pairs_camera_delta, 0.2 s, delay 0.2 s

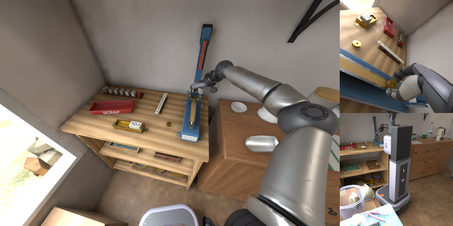R 135 -81 615, 2 71 71, -84 -37 39, 20, tips 12 22 104, 21 55 105, 5 56 104, -9 36 47. Base. Head -7 46. Camera 1283, 0 -70 -72

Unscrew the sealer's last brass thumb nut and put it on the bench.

position x=+0 y=-1 z=+0 rotation rx=+0.2 ry=-20.9 rz=-19.8 grip=+3 thumb thumb_x=-1 thumb_y=-3 thumb_z=+0 index index_x=-1 index_y=+2 index_z=+0 middle middle_x=+0 middle_y=+2 middle_z=+0 ring ring_x=+0 ring_y=-1 ring_z=+0 | base forward=+0 left=+0 turn_left=+0.0 | head pan=-0.1 tilt=+0.0
